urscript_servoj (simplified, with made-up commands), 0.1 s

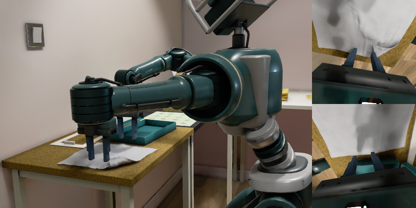R joints 101 5 -102 89 -79 79 -16, 416 55 44, 0 0 -100, 99 14 0, 41. L joints 90 66 -92 122 89 -89 -27, 379 269 34, 0 0 -100, -99 -14 0, 42. Torso joints 255. Base. Camera -262 1042 363, 48 -86 -17, -87 -49 -3
right: servoj([1.7595, 0.0806, -1.7825, 1.5511, -1.3729, 1.3835, -0.2789])
right: rq_move(159)
left: servoj([1.5720, 1.1568, -1.6002, 2.1256, 1.5572, -1.5463, -0.4664])
left: rq_move(158)
set_torso([0.255])
set_base([0.000, 0.000, 0.0000])

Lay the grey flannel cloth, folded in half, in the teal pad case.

right: servoj([1.7186, 0.0305, -1.8031, 1.4841, -1.3978, 1.3613, -0.2927])
left: servoj([1.5441, 1.1483, -1.6112, 2.0680, 1.5283, -1.5185, -0.5148])
set_base([0.000, 0.000, -0.0001])
